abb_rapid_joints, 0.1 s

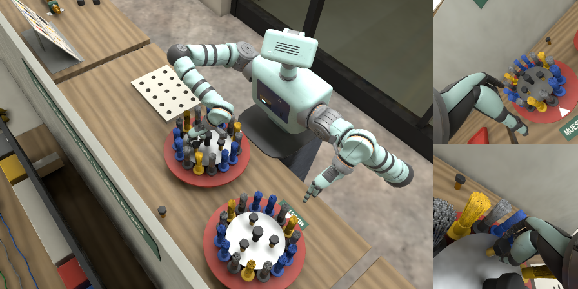R joints 113 44 -87 117 116 -122 171, 462 -63 133, 2 0 -100, 84 -54 1, 12, tips 1 22 103, 16 56 105, 5 38 52. L joints -6 96 64 113 140 -121 69, 361 421 328, 0 0 -100, -100 0 0, 60, tips 13 11 103, 13 -88 104, 5 -37 63. Torso joints 208. Base. Camera 973 623 1291, -40 -44 -80, -78 63 4
T_ROB_R: MoveAbsJ [113.0,43.6,-87.4,117.5,115.8,-122.1,171.2], vmax, fine, tool0;
T_ROB_R: g_MoveTo 11.9;
T_ROB_R: Set_thumb [1.2,22.2,102.9];
T_ROB_R: Set_index [15.6,55.7,105.1];
T_ROB_R: Set_middle [5.4,37.6,52.4];
T_ROB_L: MoveAbsJ [-6.3,95.6,63.8,113.3,140.2,-121.0,69.2], vmax, fine, tool0;
T_ROB_L: g_MoveTo 60.1;
T_ROB_L: Set_thumb [12.7,10.6,103.2];
T_ROB_L: Set_index [12.8,-87.6,104.3];
T_ROB_L: Set_middle [5.2,-36.6,62.6];
Set_torso [208.3];
Set_base [0.0,0.0,0.0];

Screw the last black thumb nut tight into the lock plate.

T_ROB_R: MoveAbsJ [113.5,43.5,-87.8,117.2,116.7,-122.2,172.0], vmax, fine, tool0;
T_ROB_R: g_MoveTo 14.1;
T_ROB_R: Set_thumb [2.2,20.2,102.9];
T_ROB_R: Set_index [14.6,57.7,105.1];
T_ROB_R: Set_middle [5.5,37.6,52.3];
T_ROB_L: MoveAbsJ [-6.3,95.6,63.8,113.4,140.3,-121.0,69.3], vmax, fine, tool0;
T_ROB_L: g_MoveTo 60.0;
T_ROB_L: Set_thumb [12.7,10.3,103.3];
T_ROB_L: Set_index [12.7,-89.1,104.2];
T_ROB_L: Set_middle [5.3,-36.2,62.5];
Set_base [-0.2,0.1,0.0];
